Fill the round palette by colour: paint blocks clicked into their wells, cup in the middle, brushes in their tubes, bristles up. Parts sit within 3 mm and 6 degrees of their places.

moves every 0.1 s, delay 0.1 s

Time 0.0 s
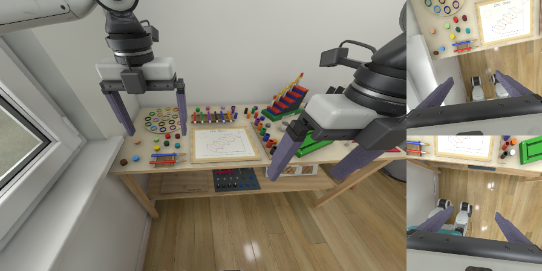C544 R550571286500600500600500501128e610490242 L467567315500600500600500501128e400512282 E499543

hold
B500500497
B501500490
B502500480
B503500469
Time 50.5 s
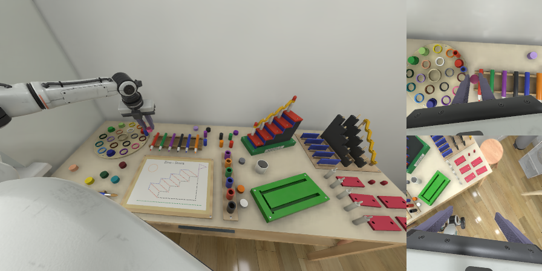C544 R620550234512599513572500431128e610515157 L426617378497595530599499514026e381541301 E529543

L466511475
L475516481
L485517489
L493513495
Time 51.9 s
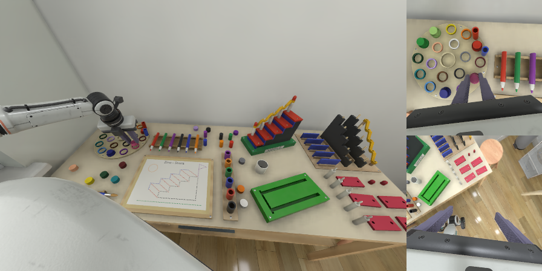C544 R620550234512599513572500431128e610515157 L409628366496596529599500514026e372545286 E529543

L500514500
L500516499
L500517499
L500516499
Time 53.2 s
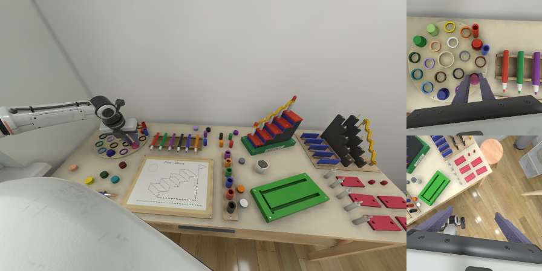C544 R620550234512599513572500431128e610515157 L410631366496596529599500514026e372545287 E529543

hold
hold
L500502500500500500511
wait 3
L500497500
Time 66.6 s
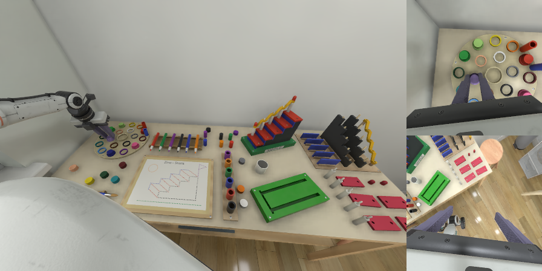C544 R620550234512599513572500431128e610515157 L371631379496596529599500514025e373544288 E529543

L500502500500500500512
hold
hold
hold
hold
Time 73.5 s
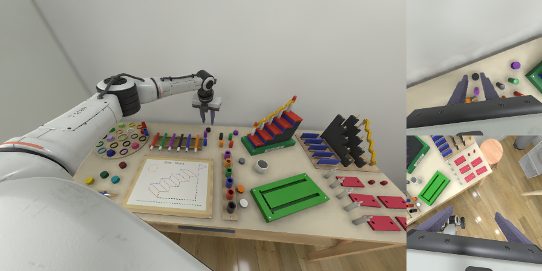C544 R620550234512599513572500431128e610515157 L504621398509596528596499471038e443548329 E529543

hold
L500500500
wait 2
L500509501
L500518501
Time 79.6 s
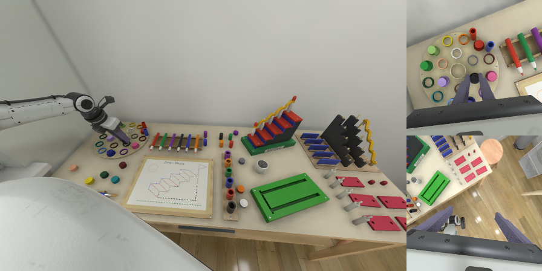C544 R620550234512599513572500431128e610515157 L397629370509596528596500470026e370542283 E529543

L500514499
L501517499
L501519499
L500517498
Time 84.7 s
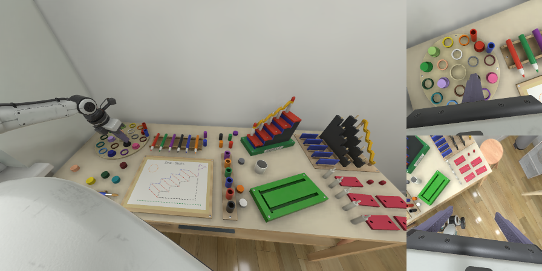C544 R620552234512598513572501431128e609516158 L397630373508595530596501471000e370544285 E529543

L500503499
L501502500
L501502500
R500500501 L500502500
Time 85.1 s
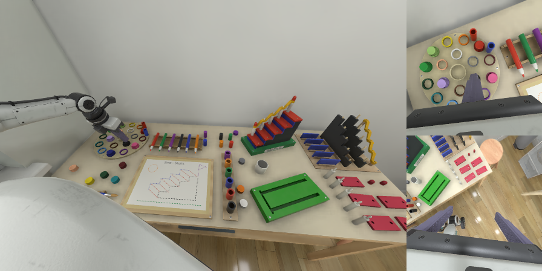C544 R620551234512599513572500431128e610515157 L397630371508596528596500471000e371543284 E529543

hold
L500498499500500500538
R500500500 L501490500
L507481502
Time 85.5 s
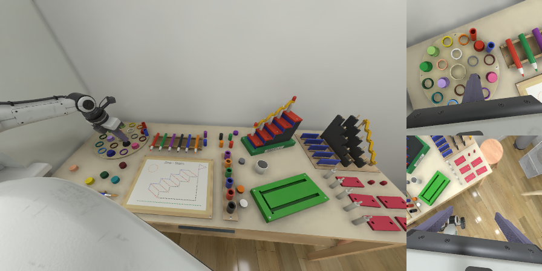C544 R620551234512599513572500431128e610515157 L397629371508596528596500471000e371543283 E529543

L518477503501502499500
L532480504502503499500
L545489506502504499500
L551496507502505499500
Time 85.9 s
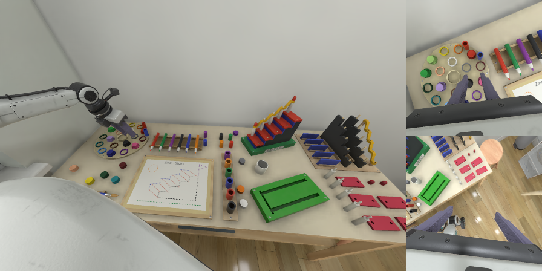C544 R620551234512598513572500431128e610515157 L408620373510595530595500468038e371543284 E529543

L553499507502506499500
L553500507502506499500
L553500508503506499500
L554500508503507498500
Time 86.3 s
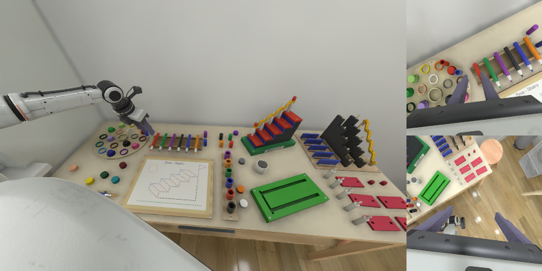C544 R620551234512598513572500431128e610515157 L431619376514594532591500459038e376544294 E529543

L554500507503507498500
L553500507503507498500e521500525
L553500507503508498500e523499524
L553499508504508498500e526500524
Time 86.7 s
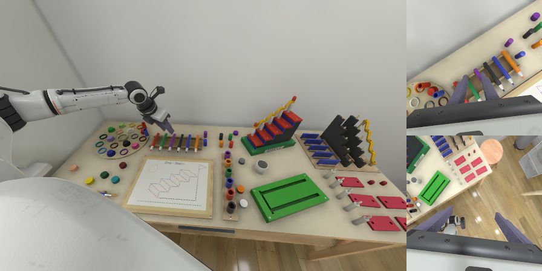C544 R620551234512598513572500431128e610515157 L455620379520592534586500450038e385545305 E529543

L553500507504508498500e527500523
L554499508504508497500e530501522
L554499508503508497500
L553500507503508497500
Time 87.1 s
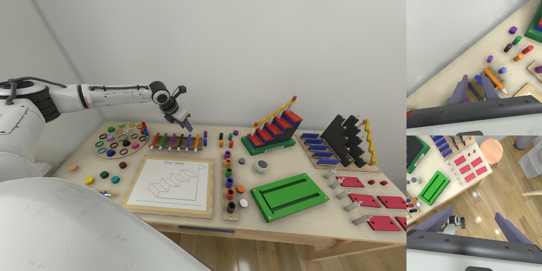C544 R620551234512598513572500431128e610515157 L479619383527589536579500439038e398545316 E529543

L553500507503507497500
L554499508503507497500
L553500507503507498500
L553500507503507498500
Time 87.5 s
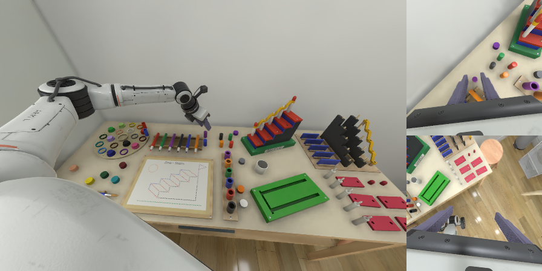C544 R620551234512598513572500431128e610515157 L503619386535587536572500431038e414547324 E529543

L553499507502506497500e542503510
L553500507502505497500e543503507
L553499508503505498500e546506504
L548500507502505498500e543505501
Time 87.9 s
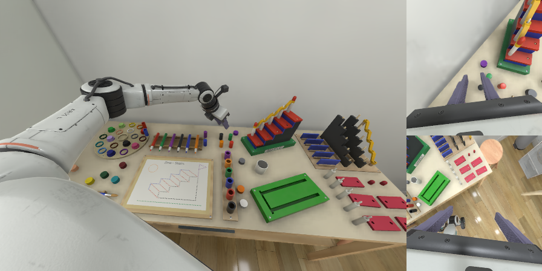C544 R620551234512598513572500431128e610515157 L527619389541584535565500424038e433549328 E529543

L540500506501503498500
L529501505501502499500
L517504502
L507505501
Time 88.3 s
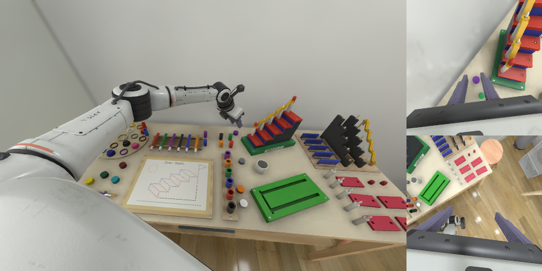C544 R620551234512598513572500431128e610515157 L543620391544583534562500421038e450551328 E529543

hold
hold
hold
hold
hold
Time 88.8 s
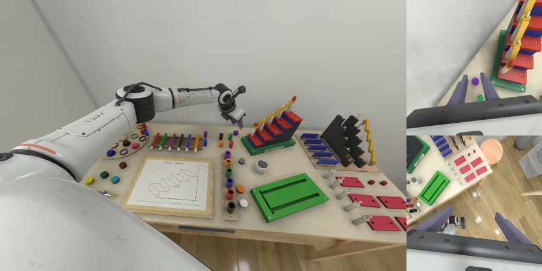C544 R620551234512599513572500431128e610515157 L544621391544583534562500421038e453552328 E529543

hold
hold
L500499501
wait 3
L500509501
L501518501501500500500
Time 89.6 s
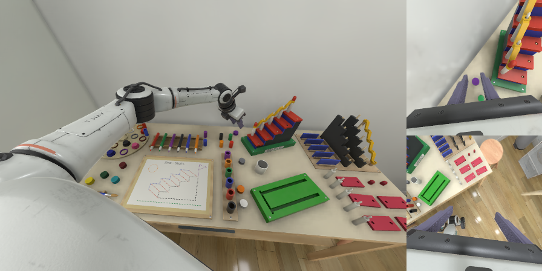C544 R620551234512599513572500431128e610515157 L544620392544583534562500421038e453552328 E529543

L501524501
L500524501
L500519500
L500512500
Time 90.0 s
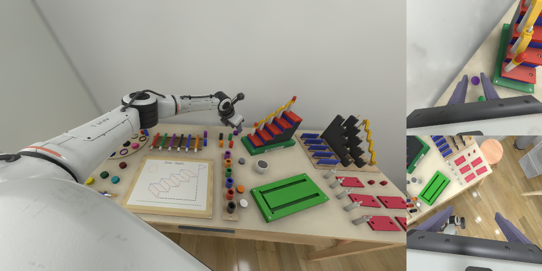C544 R620551234512599513572500431128e610515157 L544630392544583535562500421038e455557326 E529543

L500505500
L500502500
hold
hold
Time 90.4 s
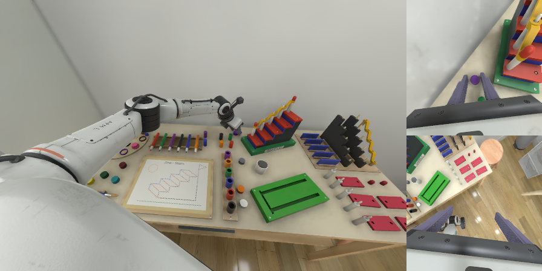C544 R620551234512598513572500431128e610515157 L544633392544583535562500421038e455559326 E529543

hold
L500500500500500500462
hold
hold
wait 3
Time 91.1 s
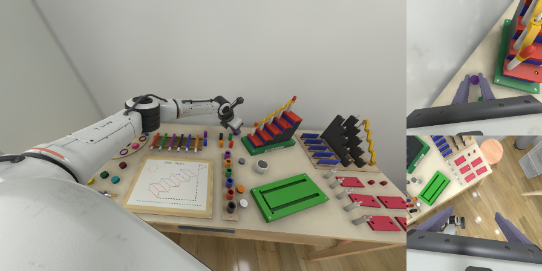C544 R620551234512599513572500431128e610515157 L544633392544583535562500421026e456559326 E529543

L500496500
L500488500
L496478499
L490469497e481481506
L478469495e468479506
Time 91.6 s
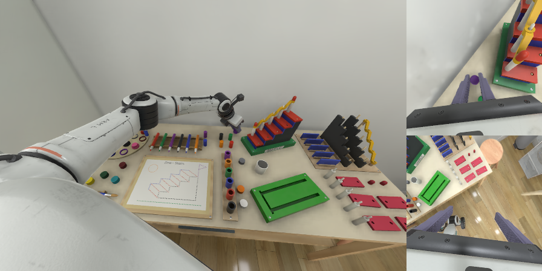C544 R620551234512599513572500431128e610515157 L544628392544583535562500421026e453557327 E529543

L464477491e455484504
L454486489e447489500
L450493487
L449498487499501500500
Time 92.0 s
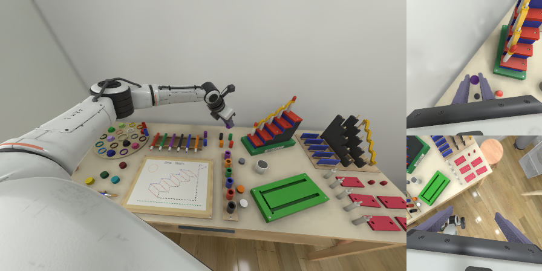C544 R620551234512599513572500431128e610515157 L529617389544582535562501421026e435549328 E529543

L449501487
L449501487
L449501487
L449501487
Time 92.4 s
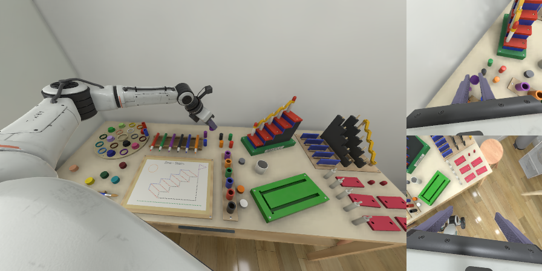C544 R620551234512599513572500431128e610515157 L507617383544583535561500421026e412548323 E529543

L449501488
L449500488
L449500487
L450501487
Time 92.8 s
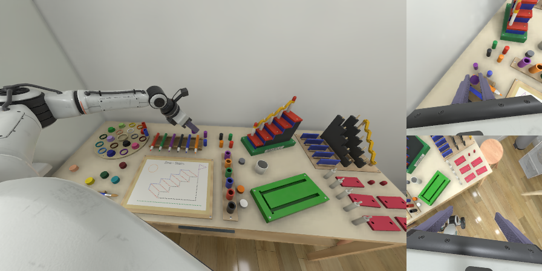C544 R620551234512599513572500431128e610515157 L484617377544583535561500421026e393547312 E529543

L450501488
L449500488
L449500488
L450500487
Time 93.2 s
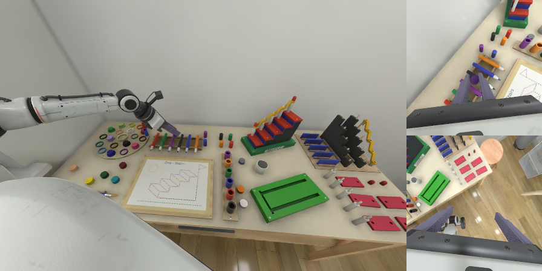C544 R620551234512599513572500431128e610515157 L461617372544583535561500421026e379545297 E529543

L450500487
L450500488e483497466
L449501488e486500467
L450500488e488500469
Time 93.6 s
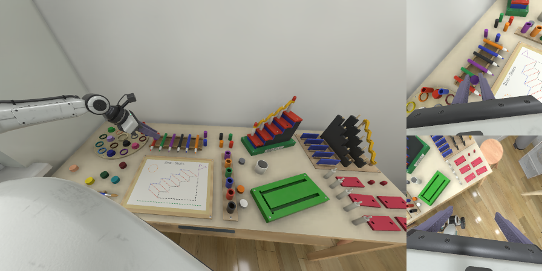C544 R620550234512599513572500431128e610515157 L439616366544583535561500421026e370542281 E529543

L450500488e491499470
L449503488
L449506487
L456510489
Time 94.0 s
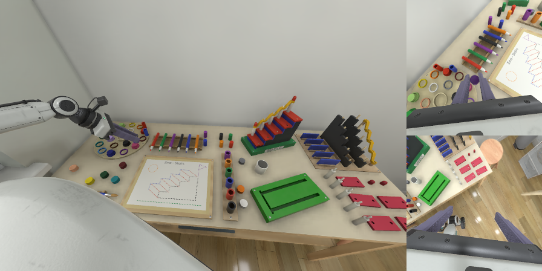C544 R620551234512599513572500431128e610515157 L416617360545583534561500421026e365542267 E529543

L466516492
L479517495
L490514498
L497508500
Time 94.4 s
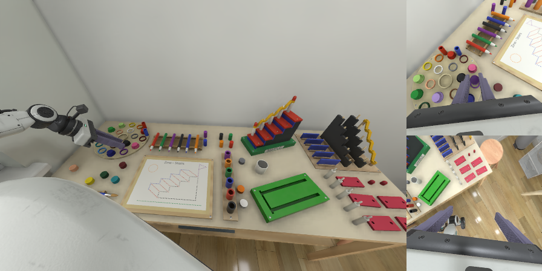C544 R620551234512599513572500431128e610515157 L401623356545583534561500421026e364543262 E529543

L500503500
hold
L500500500
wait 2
L501507500
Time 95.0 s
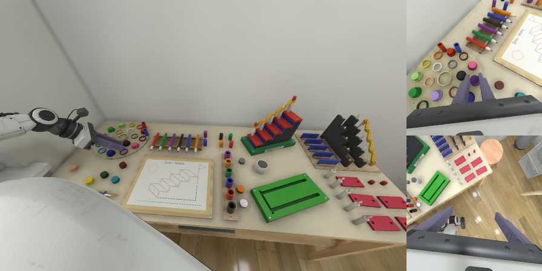C544 R620551234512599513572500431128e610515157 L400625356544583534561500421026e365543263 E529543

L501513501
L500514501
L499513500
L501515500
